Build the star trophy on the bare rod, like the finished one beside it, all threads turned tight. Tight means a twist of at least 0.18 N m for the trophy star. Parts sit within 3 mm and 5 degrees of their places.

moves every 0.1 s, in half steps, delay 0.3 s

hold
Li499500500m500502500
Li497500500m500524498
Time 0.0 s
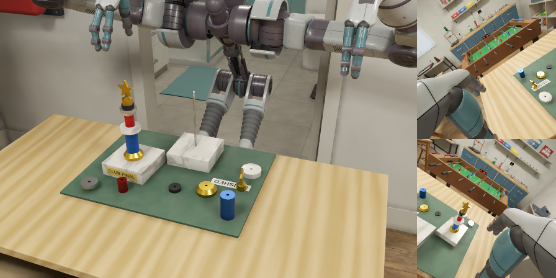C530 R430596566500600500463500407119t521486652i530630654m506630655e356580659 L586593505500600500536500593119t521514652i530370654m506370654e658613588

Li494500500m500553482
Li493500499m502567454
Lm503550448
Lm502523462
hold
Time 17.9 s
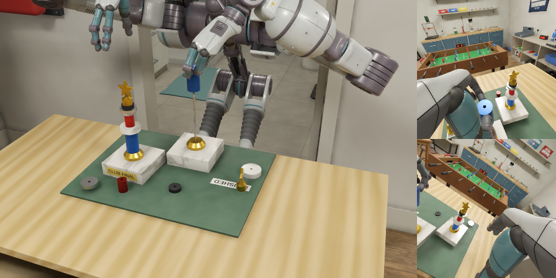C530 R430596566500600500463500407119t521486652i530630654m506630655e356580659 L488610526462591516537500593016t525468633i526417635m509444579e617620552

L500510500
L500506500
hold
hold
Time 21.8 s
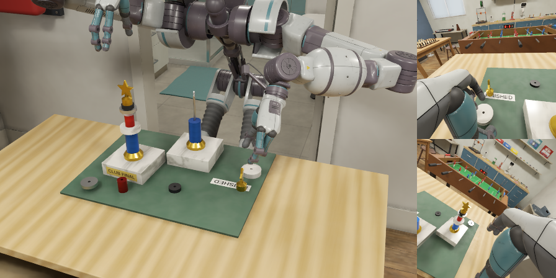C530 R430596566500600500463500407119t521486652i530630654m506630655e355580659 L527662509459591495487500599040t522484646i522400647m509446593e652632581

hold
hold
hold
L501510494
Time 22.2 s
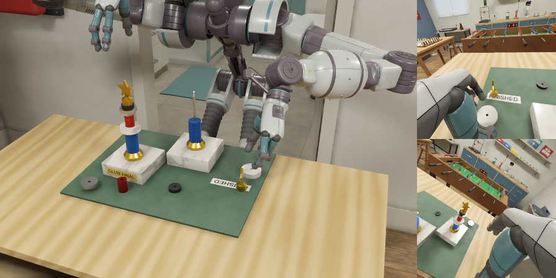C530 R430596566500600500463500407119t521486652i530630654m506630655e356580659 L528663506460591494486500599040t522484646i522400647m509446593e652632581

L501520488
L501534488
L501538492
L500534496
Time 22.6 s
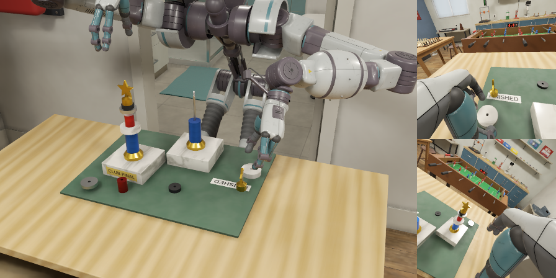C530 R430596566500600500463500407119t521486652i530630654m506630655e356580659 L528665506460591494486500599041t522484646i522400647m509446593e652633581

L500524498t501498497i500502497
L498516500t502495491i502505491
L498512500t502492488i502508489
L496512500t501490491i502509492
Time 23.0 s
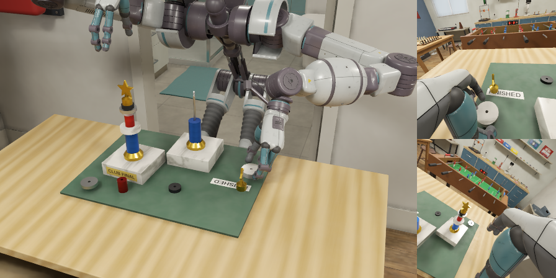C530 R430596566500600500463500407119t521486652i530630654m506630655e356580659 L528671504460591495486500599040t522484646i522400647m509446593e652635581

L496512500t501489495i500499501
L496510500t500501503i500500501
Lt499500503i500504500m500500497
Lt500499503i501509498m500501496
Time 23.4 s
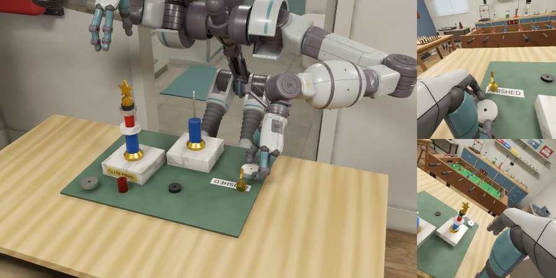C530 R430596566500600500463500407119t521486652i530630654m506630655e356580659 L528674504460591494486500599029t524476635i524407636m509446593e651636581

Lt500496501i501507499
Lt501494498i501506498m500500496
Lm500500496
Lm500500496
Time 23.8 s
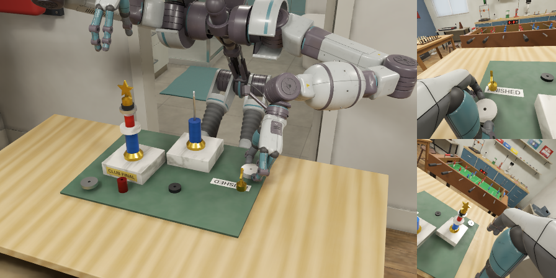C530 R430596566500600500463500407119t521486652i530630654m506630655e356580659 L527674504460591494486500599030t523478638i524407638m509447589e651636581

Lm500500496
hold
Lm500500496
hold
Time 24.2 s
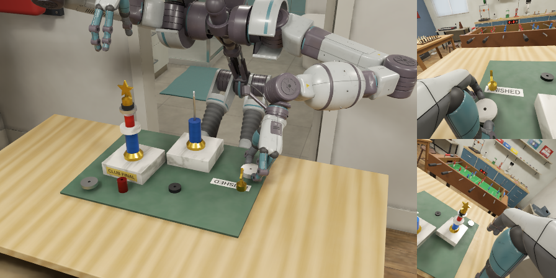C530 R430596566500600500463500407119t521486652i530630654m506630655e355580659 L527675504460591494486500599030t524477636i524408637m509447584e651636581

L502492502m500499497
L503476506
L502450514500502500500
L499424524500508500500m500499499
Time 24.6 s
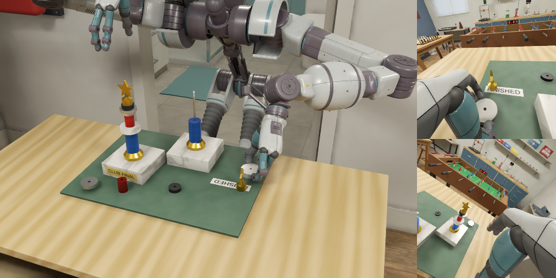C530 R430596566500600500463500407119t521486652i530630654m506630655e356580659 L527675504460591494486500599030t524477636i524407637m509446581e651636581

L492406531500514500500e506468501
L484400532500520500500e502468496
L472400529500522500500e488476482
L463402526500524500500e475484471
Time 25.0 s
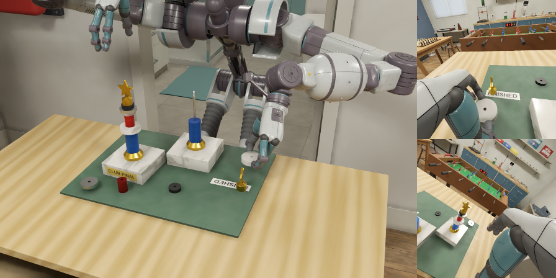C530 R430596566500600500463500407119t521486652i530630654m506630655e356580659 L528664508460591496489500599031t524477636i524407637m509445579e652634582

L453404523502524500500e467488460
L447408518502524500500e457488453
L442410517500524502500
L438412517500524502500
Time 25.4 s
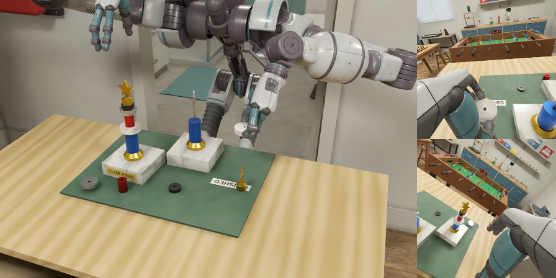C530 R430596566500600500463500407119t521486652i530630654m506630655e356580659 L522644514460591501504501600031t524477636i524407637m509445579e650629579

L431418518500522500500
L425424521500522500500
L420440525500522500500e430480445
L420464529500520500500
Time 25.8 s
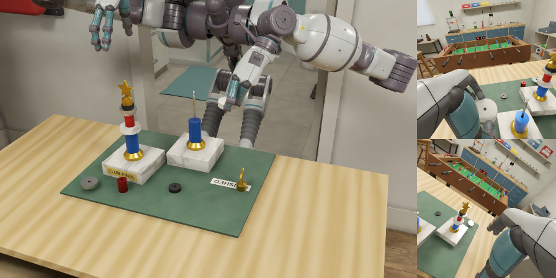C530 R430596566500600500463500407119t521486652i530630654m506630655e356580659 L510626518460591508520500598031t524477636i524407637m509445579e640626569

L428490528500516500500
L445512520
L469520510
L487516505500500502500
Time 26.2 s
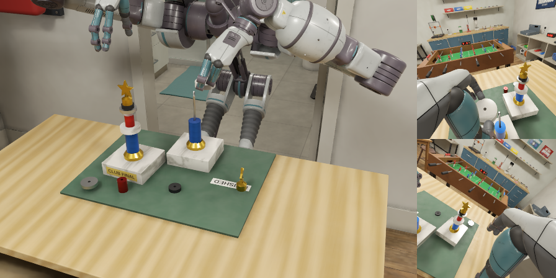C530 R430596566500600500463500407119t521486652i530630654m506630655e356580659 L494616524462592514534500594031t524477636i524407637m509445579e626623557

L498508502
hold
hold
hold
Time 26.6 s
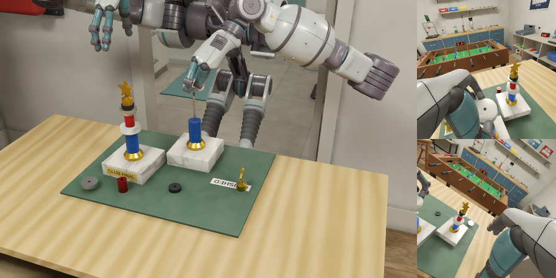C530 R430596566500600500463500407119t521486652i530630654m506630655e356580659 L488619526462591515536500593031t524477636i524407637m509445579e620625554

L500502500
L500504500
L500508500
L500510500
L500512500
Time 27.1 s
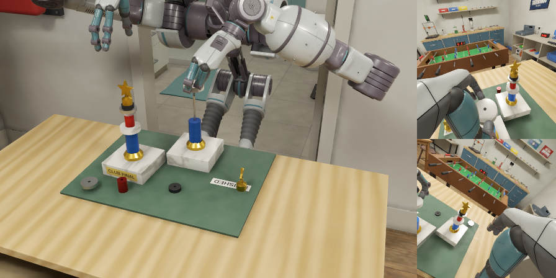C530 R430596566500600500463500407119t521486652i530630654m506630655e355580659 L488619526462591515536500593031t524477636i524407637m509445579e620625554

L500512500
L500512500
L500510500
L500506500
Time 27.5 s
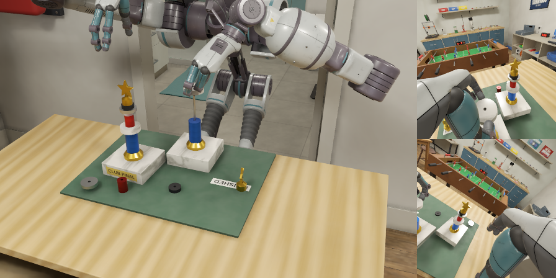C530 R430596566500600500463500407119t521486652i530630654m506630655e355580659 L488622526462591515536500593031t524477636i524407637m509445579e621626555

hold
hold
L500502500
L500512500
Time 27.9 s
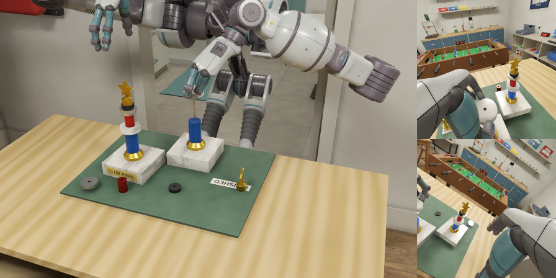C530 R430596566500600500463500407119t521486652i530630654m506630655e355580659 L488623526462591515536500593031t524477636i524407637m509445579e621627555

L500526500
L500544500
L500558498e517520512
L500568498e520524515
L500566500e518524514
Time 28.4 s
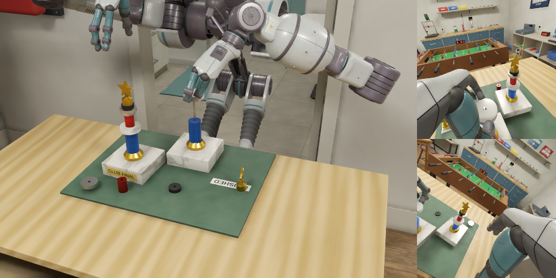C530 R430596566500600500463500407119t521486652i530630654m506630655e355580659 L488627526462591515536500593031t524477636i524407637m509445579e622628555

L500554502
L500538500t500495499i501504499
L500520500t500498500i500501500
L500508500t500500501i500500501
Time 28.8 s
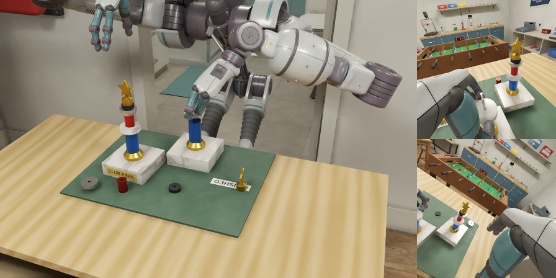C530 R430596566500600500463500407119t521486652i530630654m506630655e356580659 L488641526462591515536500593031t524477636i524407637m509445579e625634558

L500502500t500501502i500500502
Lt499501501i499500502
Lt498500502i499499503
Lt498503506i499497506
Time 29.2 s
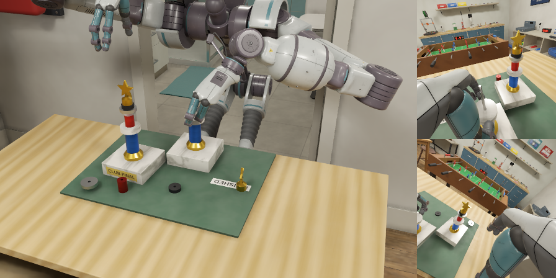C530 R430596566500600500463500407119t521486652i530630654m506630655e356580659 L488643525462591514536500593033t524478637i524406638m509445579e626635559

Lt497508512i498493511m500501504
Lt499505509i499495508m500501508
Lt499502504i499497504m500502509
L502498500m500500508
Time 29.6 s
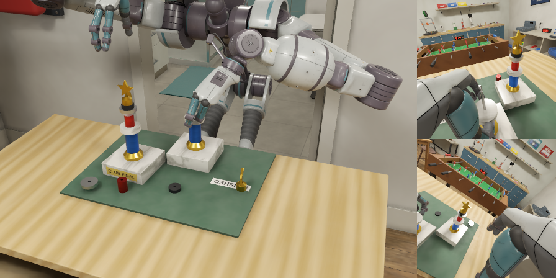C530 R430596566500600500463500407119t521486652i530630654m506630655e356580659 L488644525462591515536500593036t522481642i523403643m509445579e626635559

L508486499t500500499m500500506
L514466498t501498497i500501498m500499505
L514436500500502500500t503494489i502505492
L506410501500506500500t503491486i503508487
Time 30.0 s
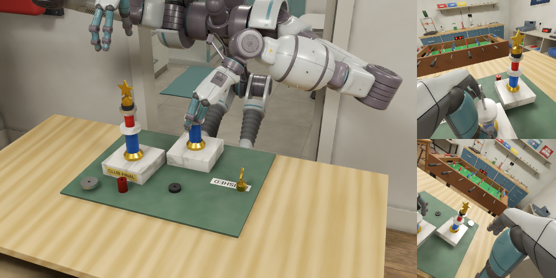C530 R430596566500600500463500407119t521486652i530630654m506630655e356580659 L488643525462591515536500593041t521484649i522399650m509446589e626635559

L484398498500512500500t502490488i503509488e467456474
L461402493500518500500t500499500i499500500
L436432480500524500500t500499501i500501501m500500498
L419466466502528500500t500502498i500501498m500500499
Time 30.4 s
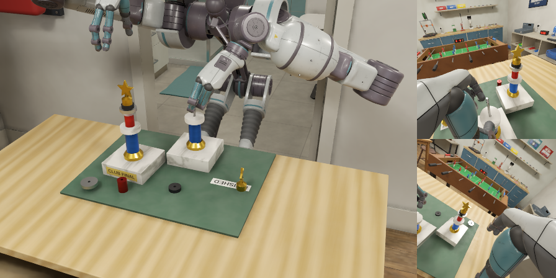C530 R430596566500600500463500407119t521486652i530630654m506630655e356580659 L490630525462591516539500592030t524476637i524407639m509446593e626631558

L413506453500532500500t501499496
L416532446500536500500t500498497i500502497m500500501
L426550447500538502500t500497499i500502499
L438556446500538502500t500498500
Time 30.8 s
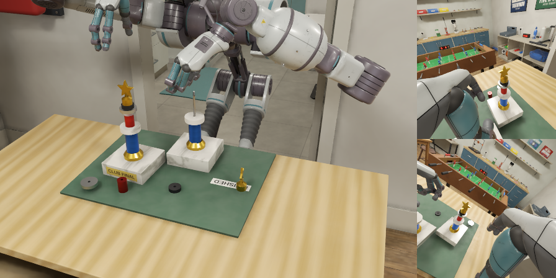C530 R430596566500600500463500407119t521486652i530630654m506630655e356580659 L475618520467591523557500582027t524475634i525410636m509446592e607626548

L450558450498538502500e441528485
L455558452498538502500t500497499i500503499m500500498
L461554455500536502500t500501500i500501500m500501500
L465554457500536502500t500499500i500502500m500500499
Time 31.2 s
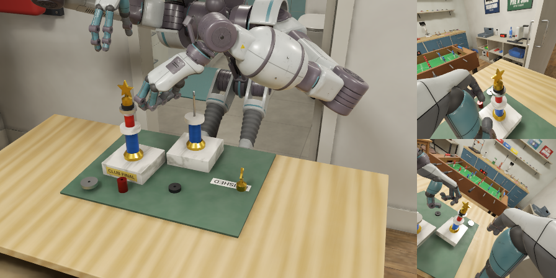C530 R430596566500600500463500407119t521486652i530630654m506630655e356580659 L462629510474591532577499564024t524472633i525411635m509446593e592633543

L471552460498538500500t500501501i500499501m500500501
L473552460498538500500
L475548461498538500500i500499500
L476548463500538500500
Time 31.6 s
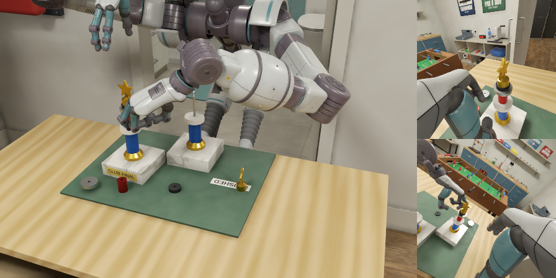C530 R430596566500600500463500407119t521486652i530630654m506630655e356580659 L456638502482591537590500545022t524472633i525413635m509446592e582636542

L476544465500538500500
L476544467498538500500
L476544469498538500500
L477544471498538500500
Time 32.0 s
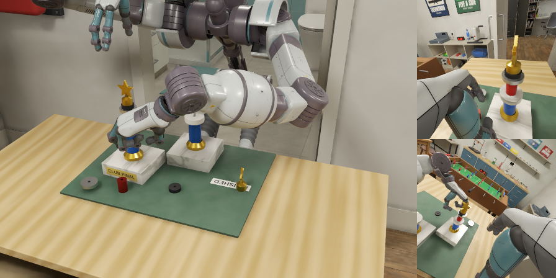C530 R430596566500600500463500407119t521486652i530630654m506630655e356580659 L451648495492591541598500519023t524472634i525412635m509446593e566638540

L477540475498528500500
L479534477498514500500
L486524486
L495508493498502498500
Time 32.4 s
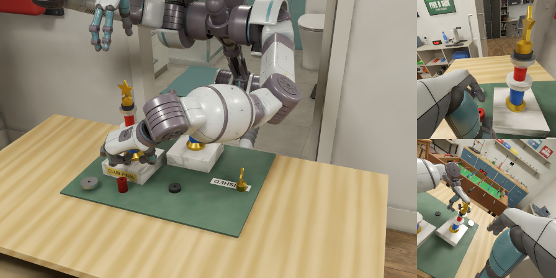C530 R430596566500600500463500407119t521486652i530630654m506630655e356580659 L447657489503591541600501493023t524472634i525412635m509446593e547635540

hold
L502498500498500500500
hold
hold
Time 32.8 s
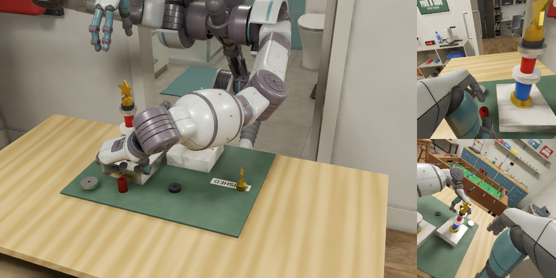C530 R430596566500600500463500407119t521486652i530630654m506630655e356580659 L445661486505591541599500488023t524472634i525412635m509446593e537633542

L500500498
hold
hold
L488510501
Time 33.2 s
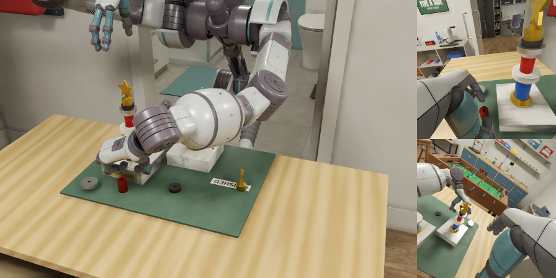C530 R430596566500600500463500407119t521486652i530630654m506630655e356580659 L445661487505591540599500489023t524472634i525412635m509446593e538633542

L478522501e479496504
L476540501
L484546500t500498500i500502500
L492546499t500494500i500505500
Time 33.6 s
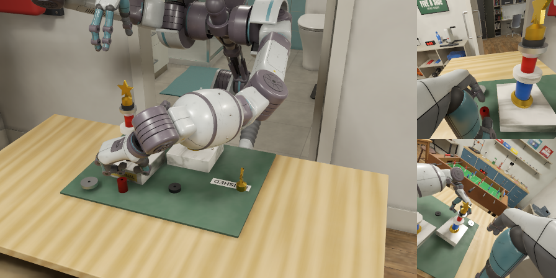C530 R430596566500600500463500407119t521486652i530630654m506630655e356580659 L444662486505591540599500489023t524472634i525412635m509446593e537633542

L498530500t500491499i501508500
L500514500t500489499i501510500
Lt500492500i501505500
Lt500497500
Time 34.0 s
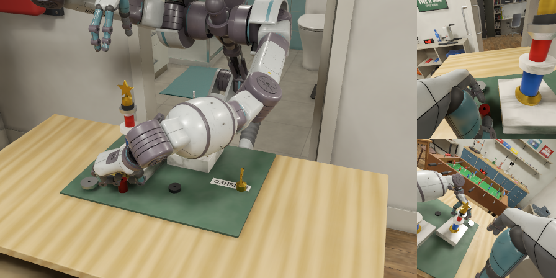C530 R430596566500600500463500407119t521486652i530630654m506630655e355580659 L441671486505591540599500489018t524469634i525415635m509446593e533635543

L500500500t500506499
Lt500504498i500504498m500500497
Lt501501498i501505497m500501496
Lt501496499i501506498
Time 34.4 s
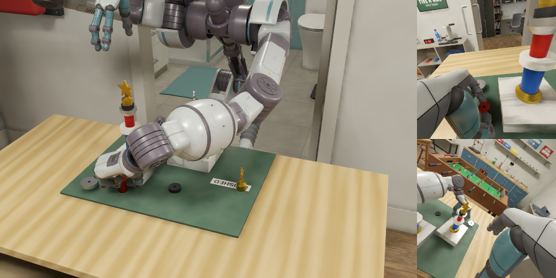C530 R430596566500600500463500407119t521486652i530630654m506630655e356580659 L441672487505591540599500489009t524462634i526420636m509446593e533636543

Lm500500496
Lm500500496
Lt500496499i501506499m500500496
Lt500496499m500500496
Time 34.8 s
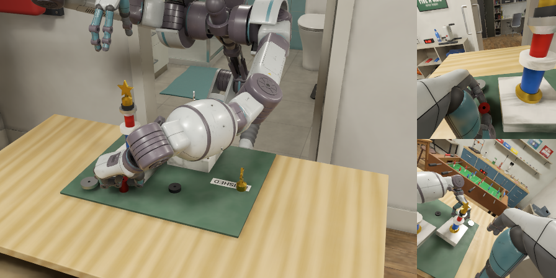C530 R430596566500600500463500407119t521486652i530630654m506630655e355580659 L441672486505591540599500489010t525465632i527423634m509447589e533636543

Rm500499500 Lm500500496
Ri497500500m500482500
Ri494500500m500450485 Lm500500497
Ri493500499m502433457
